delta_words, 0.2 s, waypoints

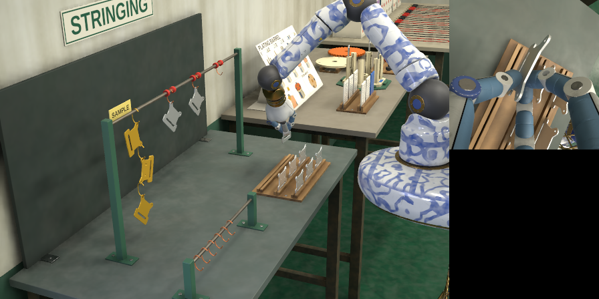R 173 725 1912, 23 84 49, 90 0 -43, 0, tips 0 -11 145, 8 4 144, -3 2 145. Base. Camera 855, -1 38 92, 100 4 0

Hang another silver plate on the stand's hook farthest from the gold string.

R left 13 up 10 near 1 tipnear 4 ccw 6 tipleft 5t500509495i489494493m513492490 B500500500
